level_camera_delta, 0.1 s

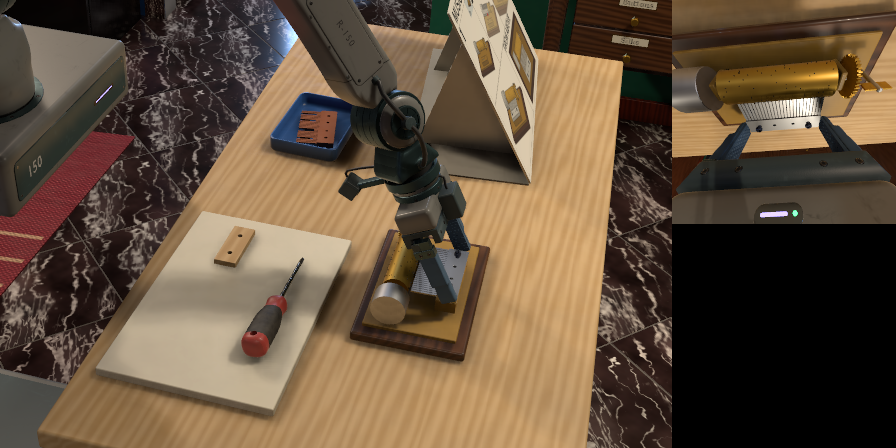R 182 845 1092, 43 89 -11, 25 0 97, 99. Base. Camera 898, 2 58 81, 100 -4 0

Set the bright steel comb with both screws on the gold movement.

R500502500500500500511 B500500500
